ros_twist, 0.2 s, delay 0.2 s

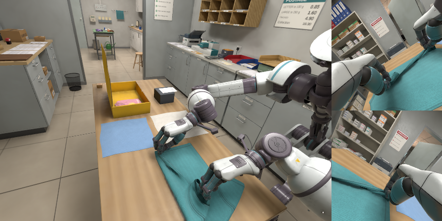R 879 -119 35, 42 0 -91, 91 0 42, 0, tips 19 61 148, 26 70 154, 5 69 153. L 808 102 39, 42 1 -91, -91 -1 -42, 0, tips 22 -54 151, 31 -69 155, 6 -64 152. Base. Camera 1089 315 525, -37 -77 -52, -92 39 7

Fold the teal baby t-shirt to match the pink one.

right_twist: {linear: {x: 0.000, y: 0.000, z: 0.000}, angular: {x: 0.00, y: 0.00, z: 0.00}}
right_gripper: {position: 0.000}
right_thumb: {thumb_x: 0.000, thumb_y: 0.000, thumb_z: 0.000}
right_index: {index_x: 0.000, index_y: 0.000, index_z: 0.000}
right_middle: {middle_x: 0.000, middle_y: 0.000, middle_z: 0.000}
left_twist: {linear: {x: 0.000, y: 0.000, z: 0.000}, angular: {x: 0.00, y: 0.00, z: 0.00}}
left_gripper: {position: 0.000}
left_thumb: {thumb_x: 0.000, thumb_y: 0.000, thumb_z: 0.000}
left_index: {index_x: 0.000, index_y: 0.000, index_z: 0.000}
left_middle: {middle_x: 0.000, middle_y: 0.000, middle_z: 0.000}
cmd_vel: {linear: {x: 0.000, y: 0.000}, angular: {z: 0.00}}
